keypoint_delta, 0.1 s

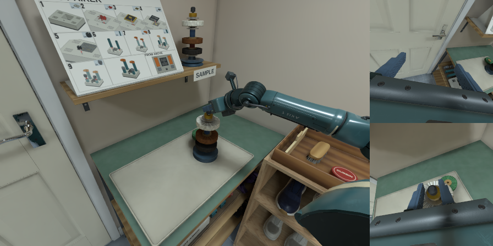R 99 297 586, -46 55 70, 84 1 54, 32. L -530 125 9, -24 48 85, 95 -5 30, 110. Base. Head -27 32. Camera 553, 0 53 85, 100 0 0

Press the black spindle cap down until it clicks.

R500506500 L500500500 B500500500
